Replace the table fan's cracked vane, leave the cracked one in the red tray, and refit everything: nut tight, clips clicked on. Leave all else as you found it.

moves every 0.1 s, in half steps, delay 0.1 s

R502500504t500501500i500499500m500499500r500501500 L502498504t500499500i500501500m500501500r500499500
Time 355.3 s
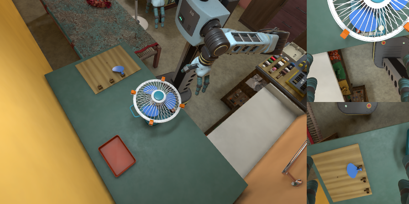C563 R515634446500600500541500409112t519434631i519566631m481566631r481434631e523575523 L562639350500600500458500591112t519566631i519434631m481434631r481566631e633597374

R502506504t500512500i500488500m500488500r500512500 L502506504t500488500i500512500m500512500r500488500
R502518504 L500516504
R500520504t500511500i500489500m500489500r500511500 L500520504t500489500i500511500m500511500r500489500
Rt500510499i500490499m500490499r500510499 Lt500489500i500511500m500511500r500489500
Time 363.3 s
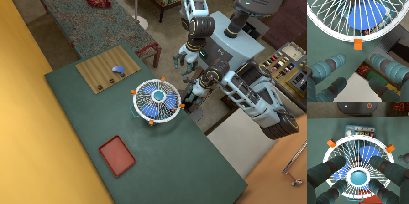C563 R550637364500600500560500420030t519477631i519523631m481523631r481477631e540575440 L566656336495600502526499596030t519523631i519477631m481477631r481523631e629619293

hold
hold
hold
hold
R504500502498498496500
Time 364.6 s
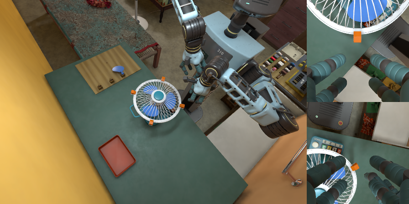C563 R564637360537592487574463443030t519477631i519523631m481523631r481477631e528582441 L567655336500600500525500597030t519523631i519477631m481477631r481523631e628618294

R548436481434464429500
R526416483424474428500e418602541
R492400483416488427500e423614553
R448392486414510427500e433626568
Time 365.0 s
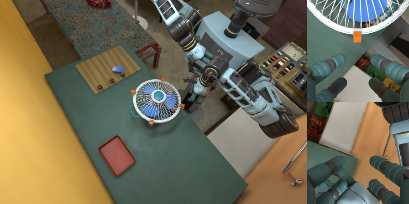C563 R572625355575558468556419482030t519477631i519523631m481523631r481477631e514597446 L567655336500600500525500597030t519523631i519477631m481477631r481523631e628618294

R390394486420538428500e447634584
R333400480426566430500e464636596
R329410464430582445500e482604578
R373428443435588477500e494556535
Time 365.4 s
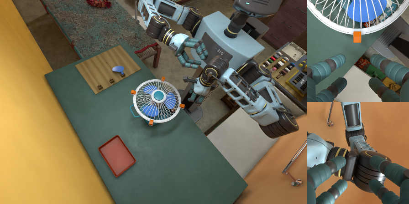C563 R552605351575501434517403518030t519477631i519523631m481523631r481477631e504619459 L567655337500600500525500597030t519523631i519477631m481477631r481523631e628618294

R431454425451588511500e497512494
R467490419472586537500e497492472
R474526426496584557500e498484462
R459554442516580571500e498486462
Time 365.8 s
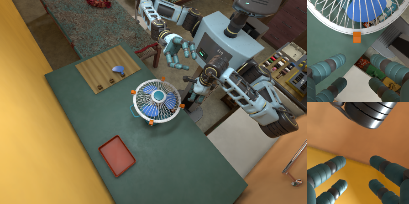C563 R538597337535481408537413532030t519477631i519523631m481523631r481477631e503624462 L567655337500600500525500597030t519523631i519477631m481477631r481523631e627618294

R443574460535572581500e498494460
R435586477548560585500e498498462
R437594491560544586500e498502464
R448602506572528587500e500502462
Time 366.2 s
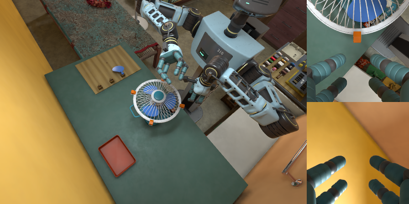C563 R527611329497507400580440494030t519477631i519523631m481523631r481477631e502623455 L567655337500600500525500597030t519523631i519477631m481477631r481523631e627618294

R462606522584512585500e500506462
R478610537591494581500e500506464
R492606551597478574500e500508464
R505600564598462568500e502508462
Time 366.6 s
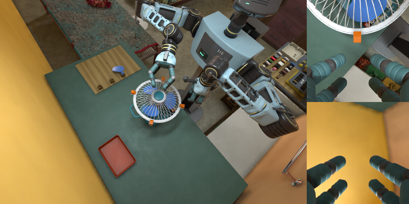C563 R520630333478546414596496473030t519477631i519523631m481523631r481477631e502624449 L567655337500600500525500597030t519523631i519477631m481477631r481523631e627618294

R516590573597450560500e502508464
R525578580594440550500e502506468
R529566579591432538500e504504465
R530554575585426523500e506506461
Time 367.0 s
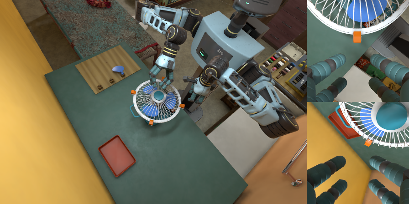C563 R522647346477579443592536513030t519477631i519523631m481523631r481477631e503626444 L567655337500600500525500597030t519523631i519477631m481477631r481523631e628618294

R532544555575428504500e507504457
R530532519557442484500e509498455
R524520483533466468500e511494455
R516510460514488464500e512490460
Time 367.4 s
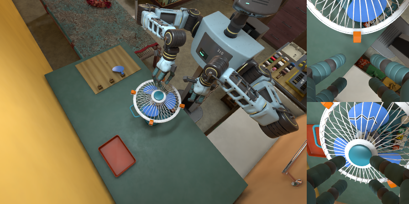C563 R527655355493596473577522560030t519477631i519523631m481523631r481477631e504626438 L567655337500600500525500597030t519523631i519477631m481477631r481523631e627618294

R507504455504500465500e510492467
R503502457499506472500e509494473
R500498466498506478500e508494479
R499498474496506484500e505498487
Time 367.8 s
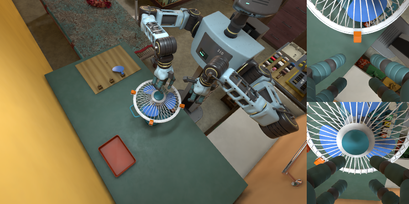C563 R529656347513596477579504562030t519477631i519523631m481523631r481477631e506625432 L567655336500600500525500597030t519523631i519477631m481477631r481523631e628618294

R500496484497504490500e503498492
Re502500496
hold
hold
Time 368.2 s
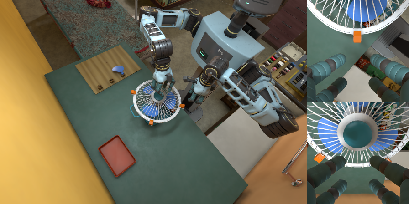C563 R529655344518595476580500560030t519477631i519523631m481523631r481477631e506624430 L567655337500600500525500597030t519523631i519477631m481477631r481523631e628618294

hold
R500510502t500502500i500498500m500498500r500502500 L502512502
R500522500500500498500t500507498i500490497m500490497r500510497 L502526502
R502530500t500501500i500498500m500498500r500502500 L502548502
R502528500t500508498i500488497m500488497r500512497 L500564502
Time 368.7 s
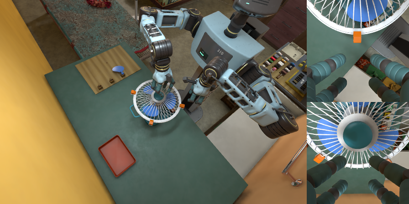C563 R529657343518595475580500560025t519479631i519521631m481521631r481479631e506625430 L568657336500600500525500597030t519523631i519477631m481477631r481523631e628619293

R500520502t500499501i500502501m500502501r500498501 L502576502
Ri500503501m500503501r500497501 L502576502e505526493
L502564502
L502546502
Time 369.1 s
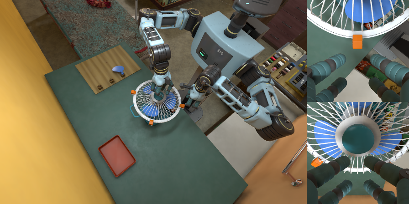C563 R529661343519595475580499560019t519482631i519517630m481517630r481483630e506627430 L567670336501600500525500597030t519523631i519477631m481477631r481523631e628624292

L502526502
hold
R502498502
hold
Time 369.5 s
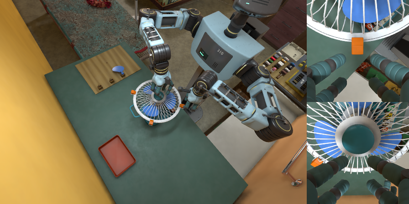C563 R529661343519595475580499560023t519480631i519520631m481520631r481480631e506627430 L568676336500600500525500597030t519523631i519477631m481477631r481523631e629626292

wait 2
R502512502 L502514502
R502526502 L502528502
R500538502 L504538502
R500540504 L502540502
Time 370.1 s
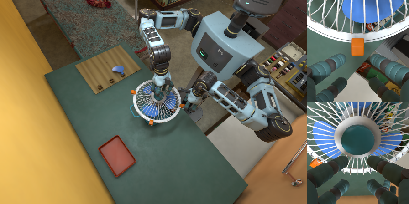C563 R529663343519595475580499560023t519480631i519520631m481520631r481480631e506628430 L568678336500600500525500597030t519523631i519477631m481477631r481523631e629627291

R500536504 L502538502
R502532504e498510502 L502534502
R502528502e498508504 L502522504
R502522502
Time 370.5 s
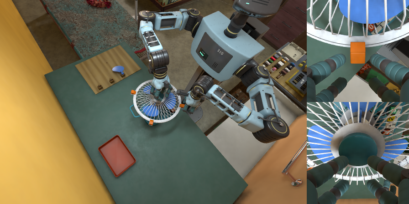C563 R529670343519595475580499560023t519480631i519520631m481520631r481480631e505631431 L568685336500600500525500597030t519523631i519477631m481477631r481523631e629629291

R502518502t500499500
L500500500
Lt500494500i500505500m500505500r500495500
R500516500500500498500
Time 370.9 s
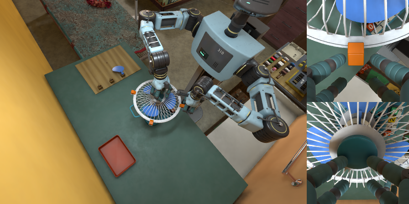C563 R529671343518595475580500560023t518479631i519519630m481520631r481480631e505631431 L568686337500600500525500597030t519523631i519477631m481477631r481523631e629630291

Lt500494500i500505500m500505500r500495500
R500516502i500501501 Lt500494500i500505500m500505500r500495500
Rt500500501i500502502 Lt500494500i500505500m500505500r500495500
Lt500494500i500501500m500505500r500495500
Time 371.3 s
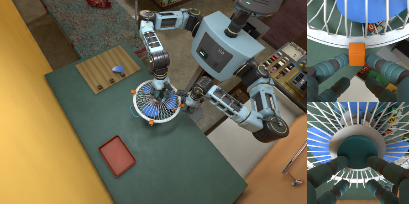C563 R529671343518595475580500560024t518480630i519520630m481520631r481480631e505631431 L568686336500600500525500597018t519516631i519482631m481482631r481518631e629630291

Lt500500499m500505500r500495500
Lt500500499i500500499m500505500r500495500
Lm500505500r500495500
L500500500500498500500m500505500r500495500
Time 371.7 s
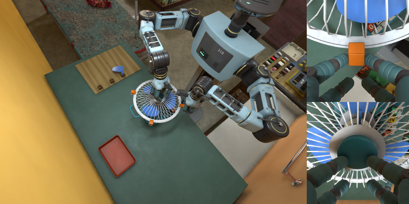C563 R529671343518595475580500560023t518480631i519519631m481520631r481480631e505631431 L568686336500600500525500597017t519515631i519481632m481488631r481512631e629630291

Ri500503502 Lm500505500r500495500
Rt501500501 Lm500505500r500495500
Lt500493497i500510497m500509496r500491496
Lt500480490i500528486m500526483r500475483
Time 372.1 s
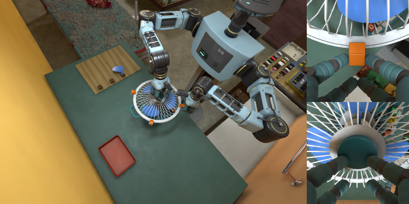C563 R529670343518595475580500560023t519480631i519519631m481520631r481480631e505631431 L568686336500600500524500597015t519514631i519483631m481494631r481506631e629630291

Lt500471482i500542472m500538467r500462467
Ri500504502 Lt500469480i500544467m500540463r500460463
L498496500t500470481m500539464r500461464
L498490500
L498486500
L500484500
